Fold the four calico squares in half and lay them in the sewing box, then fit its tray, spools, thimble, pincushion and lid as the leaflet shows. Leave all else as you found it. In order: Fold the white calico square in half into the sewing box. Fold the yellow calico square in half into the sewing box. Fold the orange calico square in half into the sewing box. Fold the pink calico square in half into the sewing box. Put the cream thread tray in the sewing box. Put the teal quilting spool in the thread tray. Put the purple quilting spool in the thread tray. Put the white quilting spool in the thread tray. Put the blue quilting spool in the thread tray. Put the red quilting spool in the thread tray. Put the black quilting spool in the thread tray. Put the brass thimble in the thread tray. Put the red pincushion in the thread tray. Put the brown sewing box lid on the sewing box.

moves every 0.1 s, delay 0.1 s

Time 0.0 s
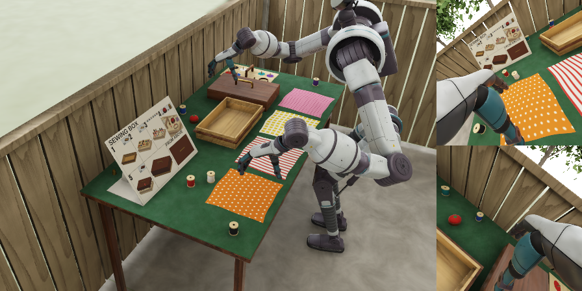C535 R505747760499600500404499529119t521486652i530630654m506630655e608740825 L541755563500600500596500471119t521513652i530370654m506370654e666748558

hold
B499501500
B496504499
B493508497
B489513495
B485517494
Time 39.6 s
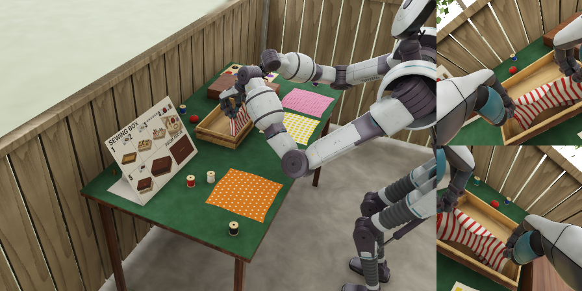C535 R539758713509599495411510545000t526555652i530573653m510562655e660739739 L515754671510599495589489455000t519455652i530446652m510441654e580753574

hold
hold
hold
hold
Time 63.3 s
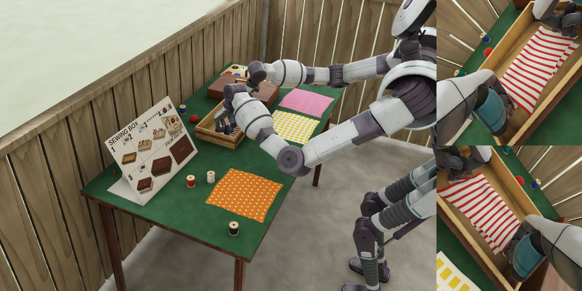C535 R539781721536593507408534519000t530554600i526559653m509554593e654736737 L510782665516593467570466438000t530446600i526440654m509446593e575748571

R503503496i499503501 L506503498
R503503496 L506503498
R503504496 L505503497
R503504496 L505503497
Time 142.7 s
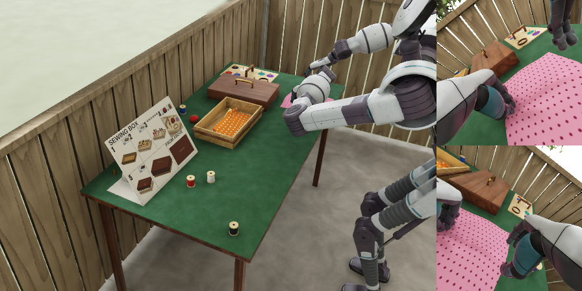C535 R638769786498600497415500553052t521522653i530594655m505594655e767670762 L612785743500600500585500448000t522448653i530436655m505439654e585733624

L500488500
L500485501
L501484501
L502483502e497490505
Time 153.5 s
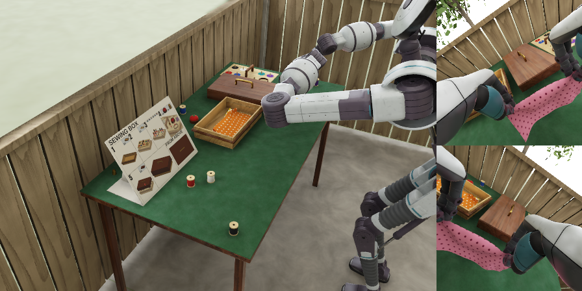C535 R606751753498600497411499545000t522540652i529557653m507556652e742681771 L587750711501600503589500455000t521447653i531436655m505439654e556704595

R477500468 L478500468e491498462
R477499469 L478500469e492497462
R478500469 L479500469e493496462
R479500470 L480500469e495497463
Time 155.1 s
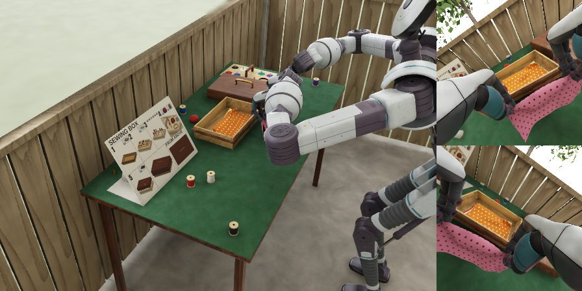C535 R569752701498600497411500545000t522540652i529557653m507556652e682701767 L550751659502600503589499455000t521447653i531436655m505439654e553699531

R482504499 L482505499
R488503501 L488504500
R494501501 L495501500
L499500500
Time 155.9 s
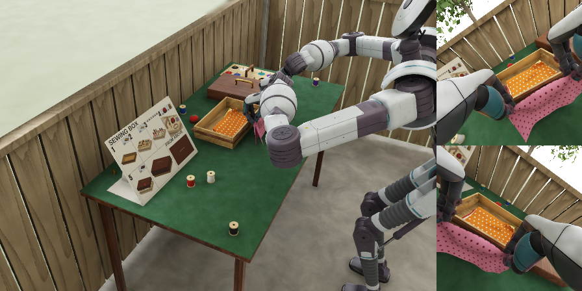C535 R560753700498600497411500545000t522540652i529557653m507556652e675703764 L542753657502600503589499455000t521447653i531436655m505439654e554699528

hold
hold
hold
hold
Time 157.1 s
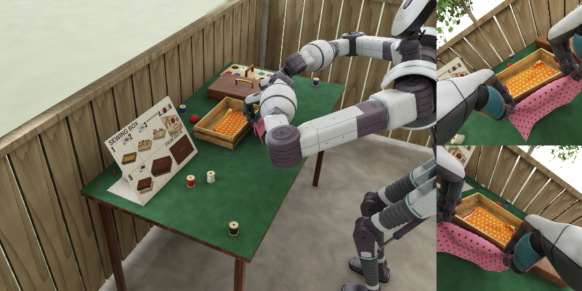C535 R560753700498600497411500545000t522540652i529557653m507556652e675703764 L542753658502600503589499455000t521447653i531436655m505439654e554699528

R496503502 L495503503
R493506504 L492506505
R491507506 L490508506
R489508507 L487509507
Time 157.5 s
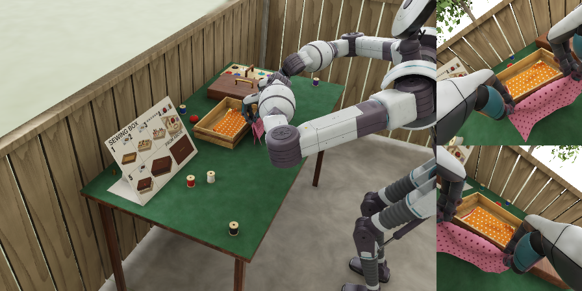C535 R558755702498600497411500545000t522540652i529557653m507556652e674703764 L540755659502600503589499455000t521447653i531436655m505439654e554700529

R487508508 L486510508
R486509508e493500497 L485510508500500501500
R485508508500499500500 L485509509
R485507508 L485508509e498501507
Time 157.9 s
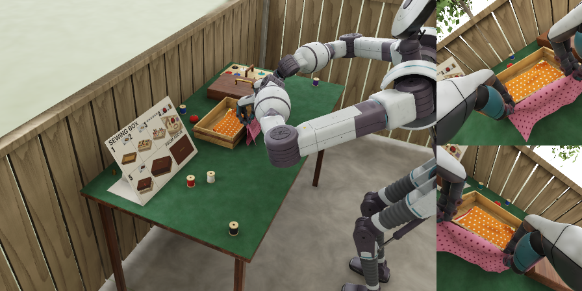C535 R552759705499600497411500545000t522540652i529557653m507556652e672704763 L533759663502600502589499455000t521447653i531436655m505439654e554702532

R486508508 L485508508e498500507
R485507509 L484507508e499501507
R484506508 L484506508501500501500e499502508
R484506508 L484506508
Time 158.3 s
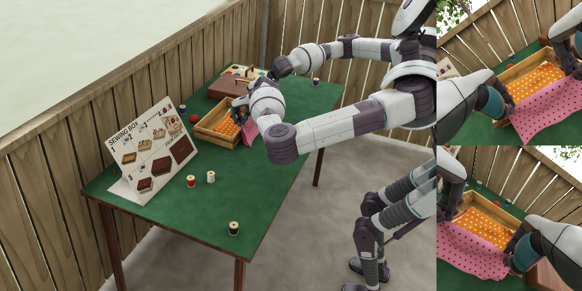C535 R545762709499600497410500545000t521540652i529557653m507556652e669705761 L526762666502600502589500455000t521447653i531436655m505439654e553702536

R484505509 L483506508
R483503509 L482504509
R483505508 L483505509
R483505508 L483505508
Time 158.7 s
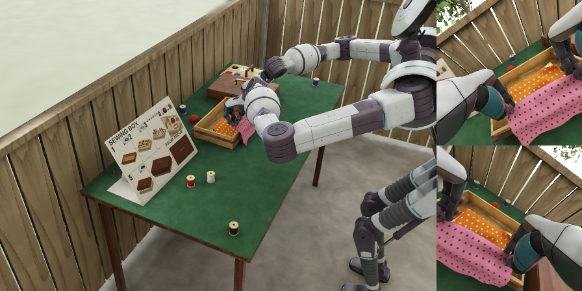C535 R538764712499600497410501544000t521540652i529557653m507556652e665706759 L519764670501600503589500455000t521447653i531436655m505439654e552704540

R483504509e490498495 L483505508
R483504509 L483504509
R483505509 L483505508
R484508508 L484508508e498500510
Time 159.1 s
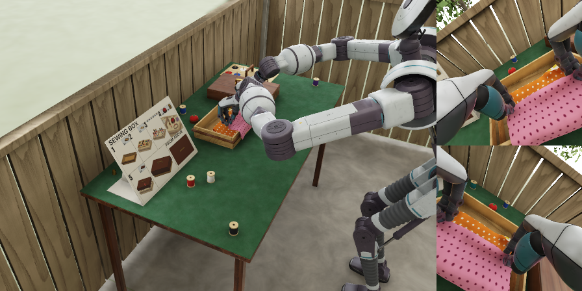C535 R531766716499600496410501545000t521540652i529557653m507556652e661706757 L511766674501600503589500455000t521447653i531436655m505439654e552704545

R484507508 L485508508
R485508508 L485508508
R485508508 L484508508
R485509507e490499494 L484509508
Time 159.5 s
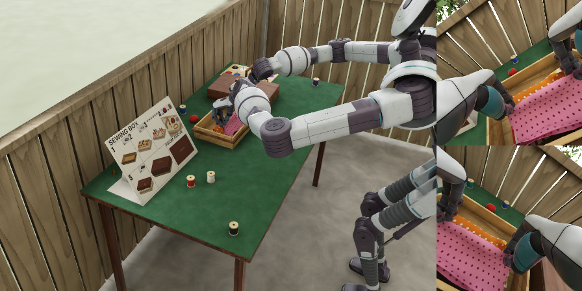C535 R524769719499600496410501545000t521540652i529557653m507556652e656707754 L505770677501600503589500455000t521447653i531436655m505439654e552705550

R485508508e489499493 L484508508
R485507509e490501493 L484507507
R485506507 L484506508
R486504507 L486505507
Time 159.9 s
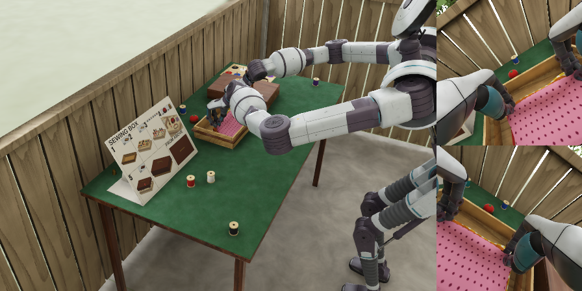C535 R517773723499600496410501545000t521540652i529557653m507556652e652708751 L498773681501600503589500455000t521447653i531436655m505439654e552706555

R488502507 L488502506
R492502504 L492501505
R495501502 L495501502
hold
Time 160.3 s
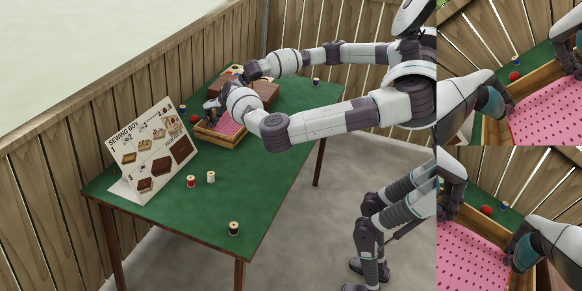C535 R513774725499600496410501545000t521540652i529557653m507556652e648708748 L493775683501600503589500455000t521447653i531436655m505439654e552707560

R500500500501500500500 L499500500
R500500500
hold
hold
hold
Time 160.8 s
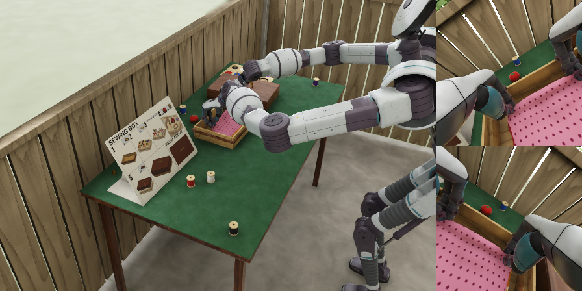C535 R512774725499600497410500545000t521540652i529557653m507556652e648708748 L493775683501600503589501455000t521447653i531436655m505439654e552707560

Rt501513496i500497498m499504500 Lt502488495i499507496m501501498
Rt500504499i501513502m499515502 Lt501503499i500495500m501491500
Rt500498501i501518503m499519502 Lt501514500i500490499m501485500
Rt500495502i501518501m500516502 Lt500517501i500488500m501485500
Rm500510501 Li499490500
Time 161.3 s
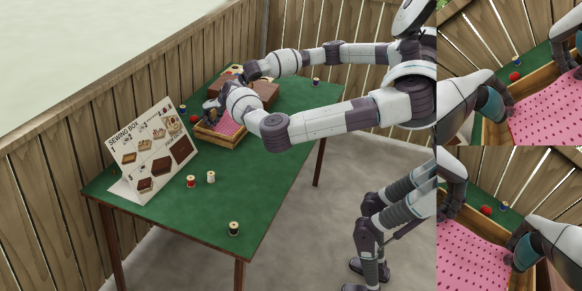C535 R512774725499600497410500545009t521541652i530572655m506570653e648708748 L493775683501600503589501455006t522455652i531429654m506427654e552707560

Ri500504500m500509502 Lt500505501m500497501
Ri500501500m500507501
Rm500506501
R499497501m500506501 L499497501
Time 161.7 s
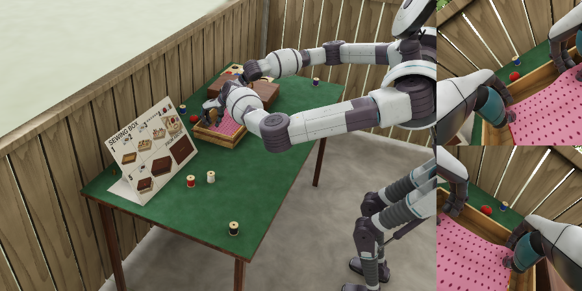C535 R512774725498600497411500545020t521537653i530578655m506577654e648708748 L493775683501600503589501455021t521463653i530422654m506421655e552707560

R498492502t500499500i500501500m500506502 L499492501i500499500m500499499
R497485503t500498500i500502500m500507501 L498485501500500499500t500501499i500498500m500498499
R498480503500501500500m500505501 L498480501i500499501m500499500e496488500
R499475503t500496500i500504500m500506500e500487505 L496475500t500504500i500496500m500496500e495485499
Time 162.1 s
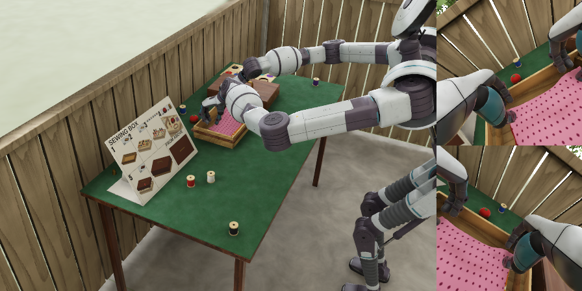C535 R512769726498600497411500545025t521536653i530580655m506584655e647707748 L492770684502600503589500455023t521463653i530420654m506420654e551705560

R500472503t500498500i500502500m500498500e501485506 L496473499t500503500i500498500m500498500e496485498
R501471504t500496500i500504500m500500499e502485505 L496470497t500505501i500495500m500495500
R504474505t500498500i500502500m500498500e503487506 L498472494499500500500t500502500i500498500m500498500
R508475507501500499500t500495500i500504500m500503500 L499474490t500504500i500496500m500496500
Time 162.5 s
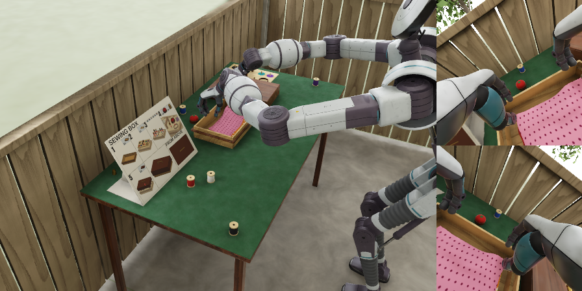C535 R512758727498600498411500545031t521533653i530584655m506585655e647701750 L490758683502600503589500455031t521468653i530416655m506416654e550699559

R513477507t500499500i500501500m500501500 L500477486498501500500t500501500i500499500m500499500
R514479507501500499500t500496500i500504500m500503500 L500479485498501501500t500504500i500496500m500496500
R514484507501500499500t500499500i500501500m500501500 L501483485t500502500i500499500m500499500
R512491505501500499500t500496500i500504500m500504500 L502490489499500500500t500505500i500496500m500496500
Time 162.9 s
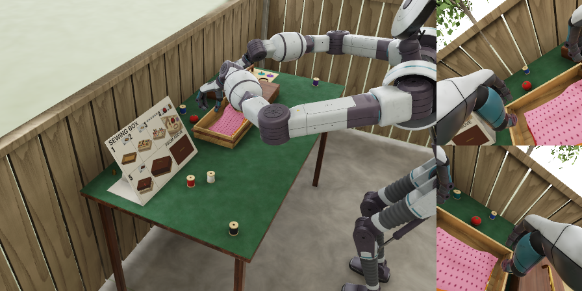C535 R517748730499600499411499545037t521529653i530587655m506587655e651697754 L490748677500600501589500455038t521471653i530413655m506413654e549694554

R507495503t500494500i500506500m500506500 L500494492t500506500i500494500m500494500
R502498501
L500500499
L500500500
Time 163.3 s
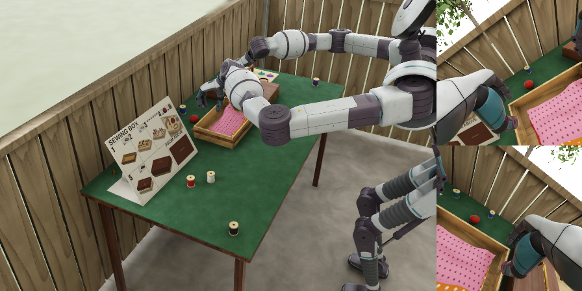C535 R520746732499600500411500545049t521524653i530593655m506593655e654695756 L491746674500600500589500455049t521477653i530407655m506407654e549693551

hold
B501500500
B507497500
B518493500
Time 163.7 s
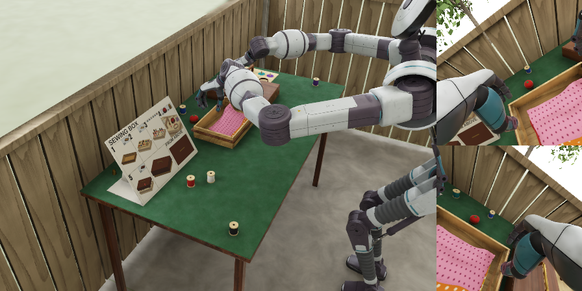C535 R520746732500600500411500545049t521523653i530593655m506593655e654695756 L491746674500600500589500455050t521477653i530407655m506407654e548693551

B532487499
B544483499
R497506505 B552480499
B555478499
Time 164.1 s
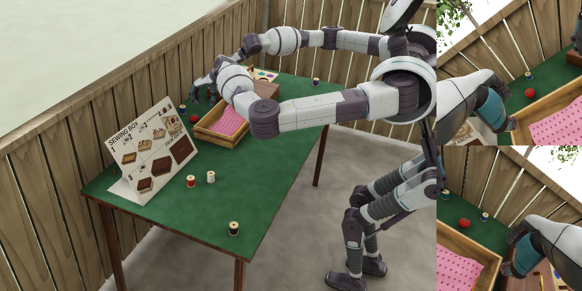C535 R510746744499600500411499546049t521523653i530593655m506593655e645695766 L480746686500600500589500454050t521477653i530407655m506407654e540693561

B555478499
B552479499
B546482499
B536486499
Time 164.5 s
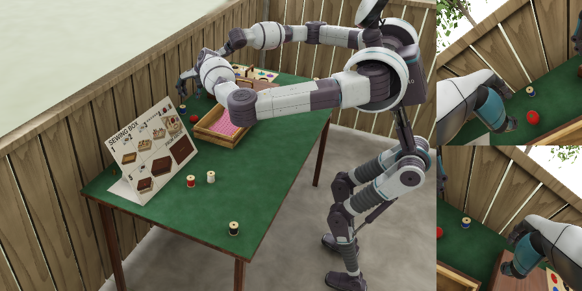C535 R493746764500600500411500546050t521523653i530593655m506593655e629695786 L463746706500600500589500454050t521477653i530407655m506407654e522693581

B524491499
B511496500
hold
hold
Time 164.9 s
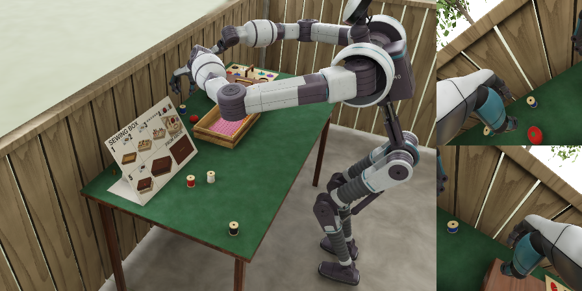C535 R486747772500600499411500546050t521523653i530593655m506593655e621695795 L456747714501600500589499454050t521477653i530407655m506407654e514693590

hold
hold
hold
hold
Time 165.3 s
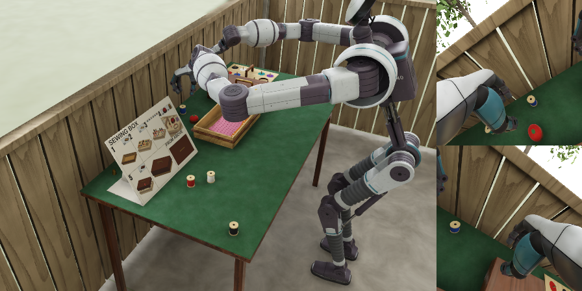C535 R487746771500600500411500546050t521523653i530593655m506593655e621695794 L457746713500600500589500454050t521477653i530407655m506407654e514693589

hold
hold
hold
R503501505 L503500499
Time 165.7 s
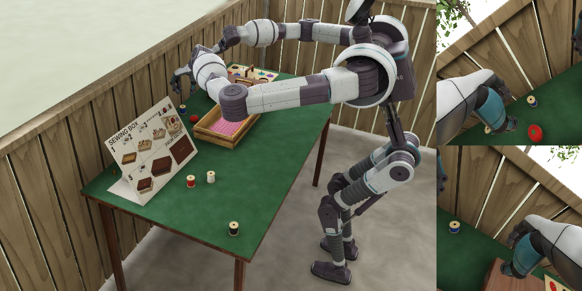C535 R487746771500600500411500546050t521523653i530593655m506593655e621695795 L457746713500600500589500454050t521477653i530407655m506407654e514693590

R507501510 L507500496500501500500t500503500i500497500m500497500
R513500517 L512498492500502500500
R517499521 L517496489500502500500
R521499527 L520496485500502500500
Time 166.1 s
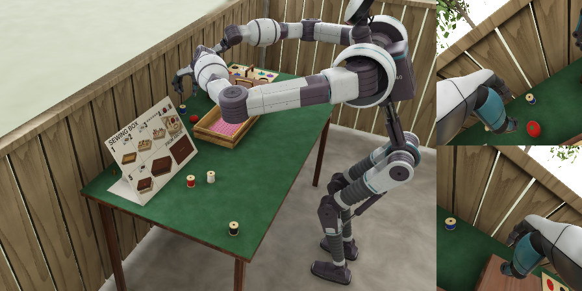C535 R491746776500600500411500546050t521523653i530593655m506593655e625696797 L461745711500600500588500452055t521479653i530404655m506404655e514693587

R524500530e528495514 L521497482500503500500
R525500532 L521498480500503500500e503496475
R524500532 L521498479499503499500
R524500531 L520498478499503499500
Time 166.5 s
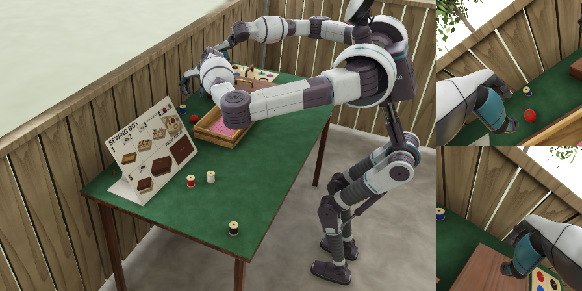C535 R501746789499600500411499546050t521523653i530593655m506593655e636694802 L470744703499600500586501449056t521480653i530404655m506404655e516693577

R525500531 L520498477500503499500
R525500531 L519499476500503499500
R524500531500501499500e526494508 L519499475500503499500e508496472
R524501531e525493507 L519500475500503499500e509495472
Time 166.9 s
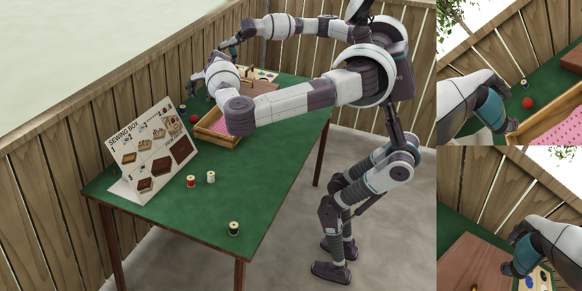C535 R512746803499600500411499546050t521523653i530593655m506593655e649694807 L479744693500600500584501445056t521480653i530404655m506404655e519692565

R525500531e526494506 L518500474499504500500e510495471
R527502533e528496506 L517501471499504500500
R528503534499501500500e528497505 L517501468500504499500
R528505535e528498504 L516502465500505499500
